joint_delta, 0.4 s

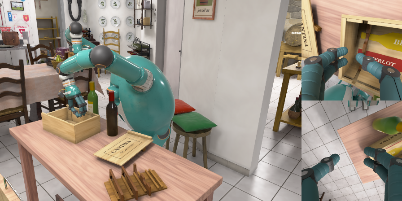R joints 134 68 -62 119 129 -103 -1, 329 -121 1129, 0 0 -100, -1 100 0, 45, tips 0 -32 146, 12 30 147, -12 30 147. L joints 139 64 -108 115 -63 91 13, 396 203 967, -19 32 -93, 51 -77 -38, 14, tips 0 16 145, 12 -15 146, -12 -15 146. Torso joints 413. Base. Camera 582 1385 1441, -42 -85 -33, -90 43 3

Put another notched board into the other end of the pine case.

R500501500501500500500501t500500500i500500500m500500500 L541749491590462543549501t500499500i500500500m500500500 B500500500
